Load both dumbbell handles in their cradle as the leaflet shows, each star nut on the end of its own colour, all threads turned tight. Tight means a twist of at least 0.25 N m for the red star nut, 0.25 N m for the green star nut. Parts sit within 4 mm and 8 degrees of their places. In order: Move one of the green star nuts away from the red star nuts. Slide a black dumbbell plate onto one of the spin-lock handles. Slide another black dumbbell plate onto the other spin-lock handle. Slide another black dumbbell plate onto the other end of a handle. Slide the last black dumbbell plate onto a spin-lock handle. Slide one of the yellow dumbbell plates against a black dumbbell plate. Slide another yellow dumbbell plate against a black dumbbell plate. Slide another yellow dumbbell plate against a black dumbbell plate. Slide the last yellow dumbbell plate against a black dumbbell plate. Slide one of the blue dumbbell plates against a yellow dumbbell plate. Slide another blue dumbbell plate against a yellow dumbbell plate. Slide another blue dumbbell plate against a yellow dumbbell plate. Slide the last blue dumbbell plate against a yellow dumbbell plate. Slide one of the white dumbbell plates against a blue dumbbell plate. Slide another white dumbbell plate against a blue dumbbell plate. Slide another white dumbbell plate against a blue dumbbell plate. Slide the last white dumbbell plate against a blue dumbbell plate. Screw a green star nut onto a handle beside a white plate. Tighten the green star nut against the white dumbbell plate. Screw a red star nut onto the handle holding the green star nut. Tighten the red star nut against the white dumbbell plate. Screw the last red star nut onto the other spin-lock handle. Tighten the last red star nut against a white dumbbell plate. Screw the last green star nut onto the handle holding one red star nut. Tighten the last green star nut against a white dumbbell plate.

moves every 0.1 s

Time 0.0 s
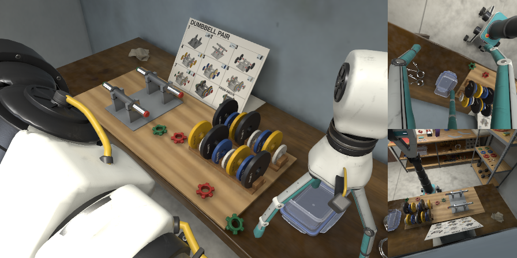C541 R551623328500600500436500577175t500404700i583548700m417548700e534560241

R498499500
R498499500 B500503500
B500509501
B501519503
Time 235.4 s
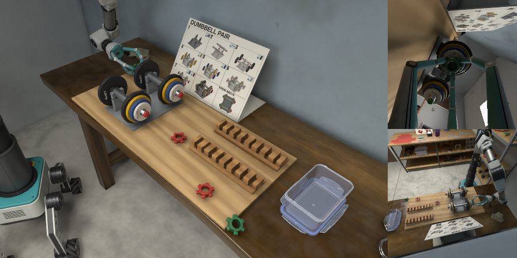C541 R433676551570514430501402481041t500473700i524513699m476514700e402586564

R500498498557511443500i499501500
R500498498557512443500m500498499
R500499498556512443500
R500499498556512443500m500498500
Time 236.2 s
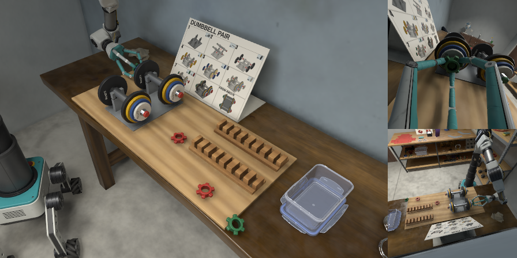C541 R433675551570514430430531435041t500473700i523513699m476513700e404587561

R500499498556511443500
R500499498557511443500
R500499498555511445500
R499498498545509455500
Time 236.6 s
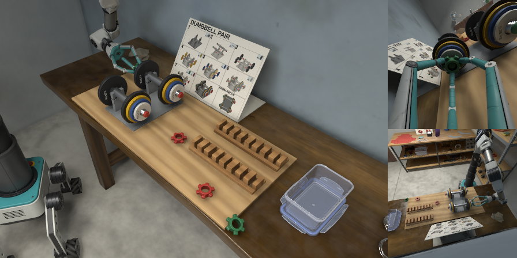C541 R433676551571514431464592482041t500473700i523514699m477513700e405588560

R500498498533507467500
R500498499519504480500
Rm501500500
R499499499504501496500
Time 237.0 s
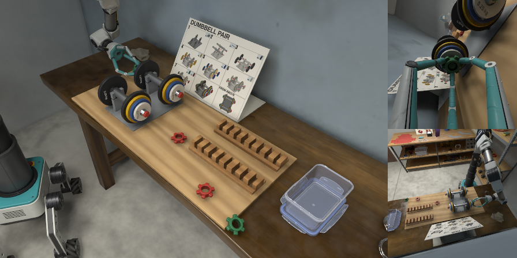C541 R433675551571514430492599512040t500473700i523514700m477513700e405589559

Ri499500500
Rt500500499
hold
R498498500t500498500i501501501m498501500
R492498505i501501500
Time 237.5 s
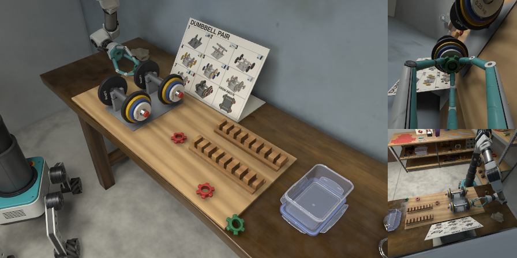C541 R433676551570514430493599513041t500472699i523514700m477514700e405589559

R487498511497500503500i499500500m500499500
R487499511483497517500t500502500i499500499m501499500e488503513
R491499507467493534500t500504499i494496498m506497498
R496499503454490547500t500501500i500499500m500501500
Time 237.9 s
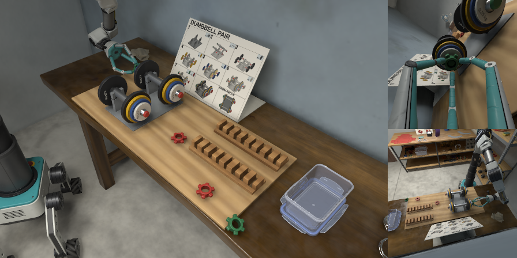C541 R430676554570514430479598498038t500473699i522513699m478513699e402589562

R498498500448489553500m499501500
R499498499445489555500i503502501
R499498499444489556500
R499499499444489557500
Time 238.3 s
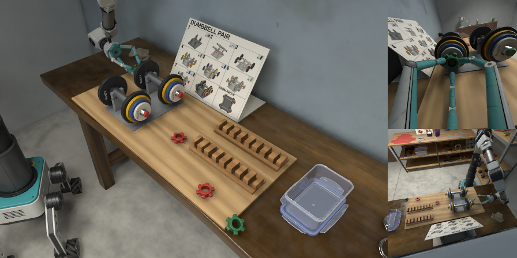C541 R430675554570514430436554446040t500473699i523513700m477514699e402589563

R499499499444489557500
R499499498444489557500
R500499498444489557500
R500499499444489557500e495498506
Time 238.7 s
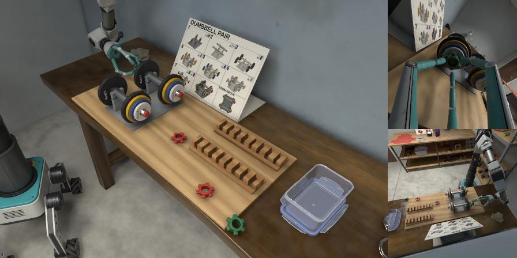C541 R430676554570513430435471430041t500473699i523514700m477514699e401588564

R500498499444489557500
R499498499444489557500
R499498499444489557500
R499498499444489557500
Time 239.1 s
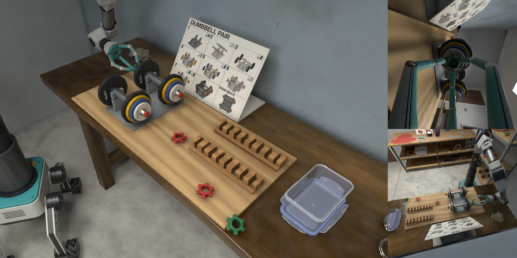C541 R430675554570513430481409464041t500473699i523514700m477514699e400588566

R499499499444489557500
R499499499444489557500
R499499499444489557500
R499498498444489557500
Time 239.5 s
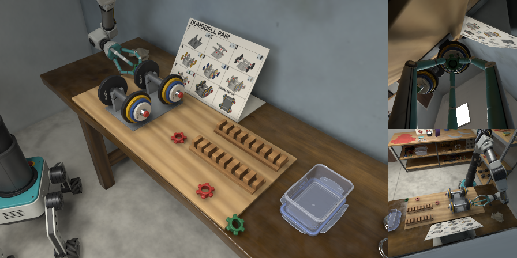C541 R430675554571513430540412524041t500473699i523514700m477514699e399587566

R499498498444489557500
R499498499444489557500
R499498499444489557500e496497505
R499499499444489557500
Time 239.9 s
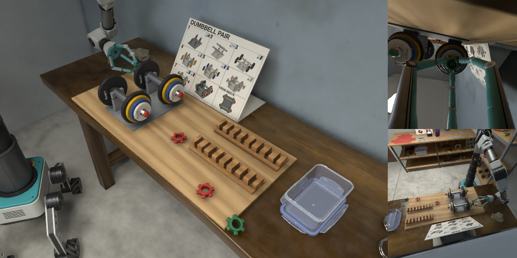C541 R430675554571514431570478568041t500473699i523514700m477514699e399586567

R499499499446490555500
R500499499455492545500
R501498498468494533500
R506498492481496520500
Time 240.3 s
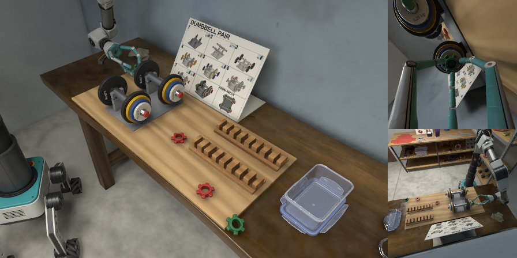C541 R430676554571514431556549567041t500473699i523514700m477514699e398586568

R511498486494499507500
R512498486513503486500
R508499490532507467500
R503499495546509453500
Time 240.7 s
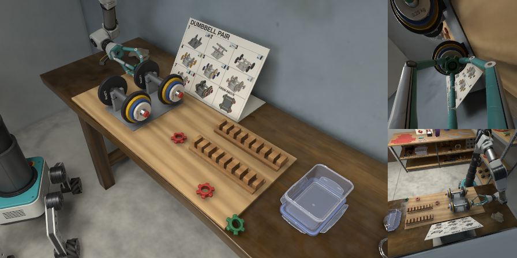C541 R433675551570514430559542569041t500473699i523513700m477514699e401585566

R500499497553510446500
R500498498555511444500
R500498498556511443500m499499500
R500498498556511443500t500501500e500502499
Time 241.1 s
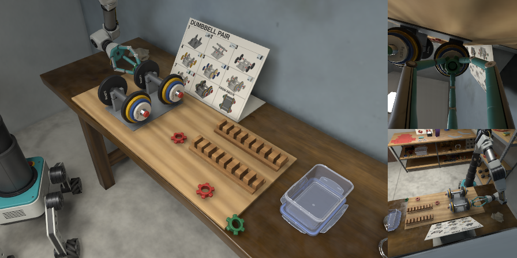C541 R434675551570513430569462562041t500473699i524513700m477514699e402586564

R500499498557511443500
R500499498557511443500
R499499498557511443500
R499499498556511443500m499498500
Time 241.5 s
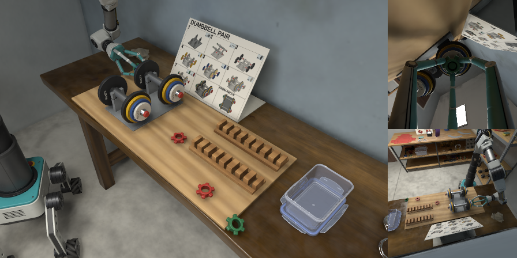C541 R434676550570514430530405512041t500473699i524513700m477514699e402586563

R499498499556511443500
R500498498556511443500
R500498499557511443500i499501499
R500499498556511443500m500498500
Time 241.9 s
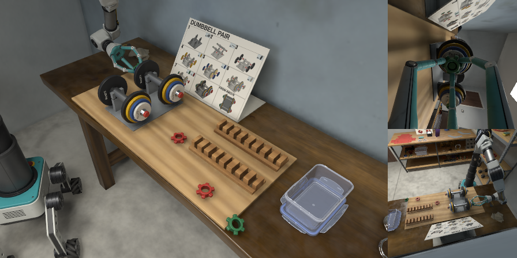C541 R434675550570514430470417454041t500473699i524513699m476513699e403587562

R500499498556512443500i499501500m500498501e500503499
R499499498556512443500i499501500
R499498499557512443500m501499500
R499498499557511442500
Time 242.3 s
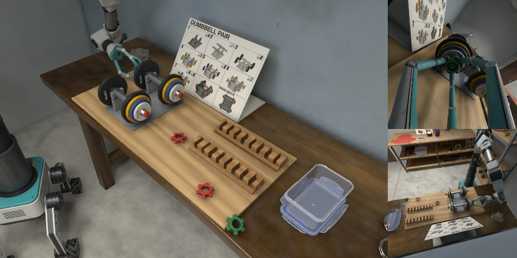C541 R434676550570514430431487428041t500473699i524513699m476513700e404587561

R500498498557511442500
R500499498556511442500i498501500
R500499498556512443500
R499499498556512443500e499503500
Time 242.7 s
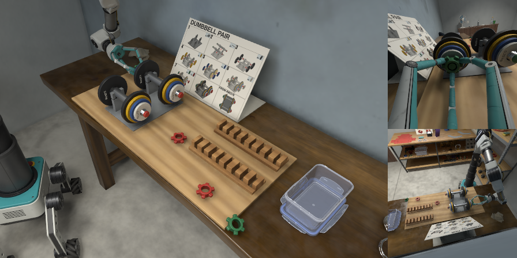C541 R434676550570514430442568455041t500473699i523514699m477513700e405588560

R500498498555511445500
R500498499545509454500
R500498498533506467500m500500499
R499499498519504480500t500499500
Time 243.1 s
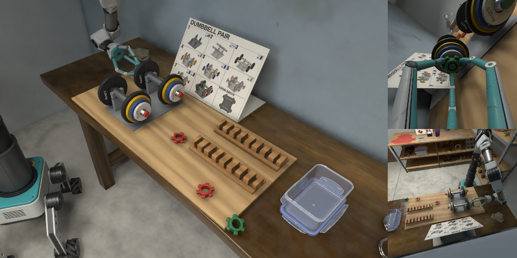C541 R434675550570514430485599504040t500473699i523514699m477513700e405588559

Ri499500501
R499499499504501496500
Ri500499500
Rt500501500
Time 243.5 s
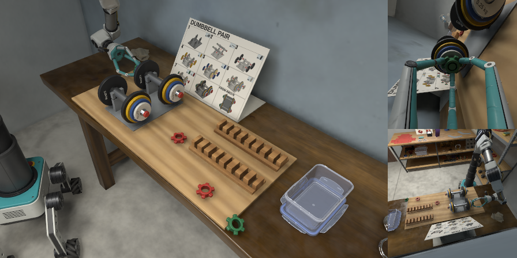C541 R434676550570514430493599513041t500472699i523513700m477513699e405588559

hold
R498498500t500499500i501501500m499501501
R492498506
R487498511497499503500t500501500m500500501
R487499511483497517500m501499500
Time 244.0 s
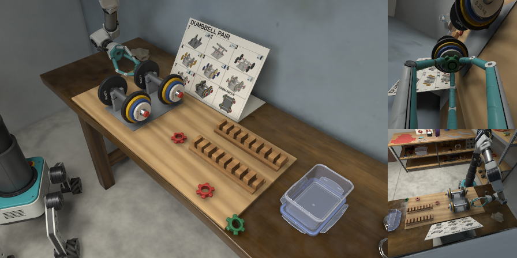C541 R433675551570514430492599512043t500472700i524514700m476514700e404589560

R491499507467493534500
R496499502454491547500
R499498499448490553500i500499500
R499498499445489556500
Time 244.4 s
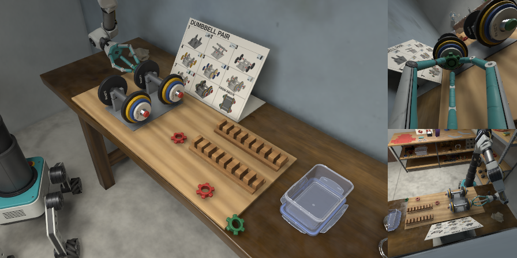C541 R431676553570514430454584471041t500473700i524514700m476513700e403589562

R499498499444489557500
R499499499444488557500
R499499499444488557500
R499499499444489557500e495498506
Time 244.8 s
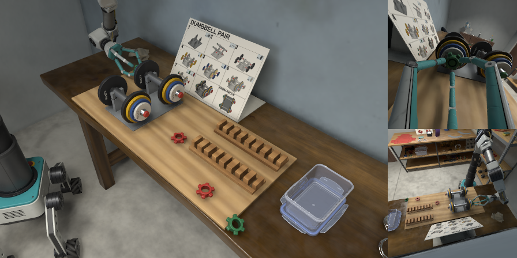C541 R431676553570514430429514431041t500473700i524513700m476513700e402588563

R499498499444489557500
R499498499444489557500
R499498499444488557500
R499499498444489557500
